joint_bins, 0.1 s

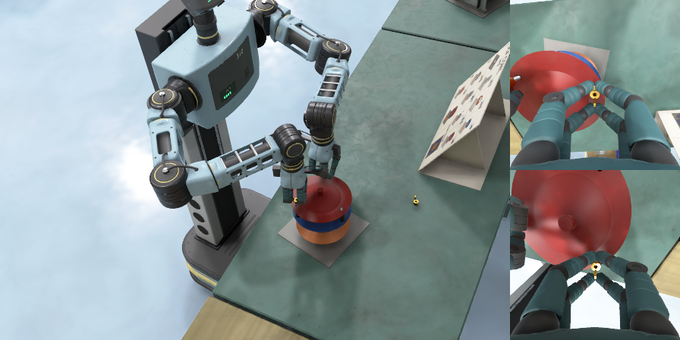R joints 90 53 -86 110 -88 94 -58, 451 -199 985, 0 0 -100, 42 -91 0, 0, tips 18 -4 131, 19 9 131, -19 7 131, -19 -7 130. L joints 80 -3 -73 71 -106 103 162, 468 -78 979, 0 0 -100, -2 100 0, 0, tips 19 7 131, 19 -8 131, -19 -5 130, -19 5 130. Torso joints 693. Base. Camera 1097 -1034 2292, -46 49 -74, 81 57 -13

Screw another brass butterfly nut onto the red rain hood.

127 128 128 128 127 127 128 1 128 128 128 128 128 128 128 128 128 128 128 128 128 128 128 128 128 128 128 0 128 128 128 128 128 128 128 128 128 128 128 128 128 128 128 128
